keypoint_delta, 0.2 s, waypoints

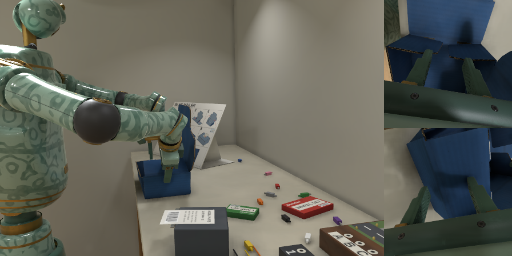R -94 278 1043, -16 80 57, -17 -60 79, 59. L -136 282 1252, 1 100 1, 99 -1 14, 49. Base. Camera 1165, 0 14 99, 100 3 0

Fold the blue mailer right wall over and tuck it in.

R496496537492511439490538465 L501510502501501501492499499 B500500500
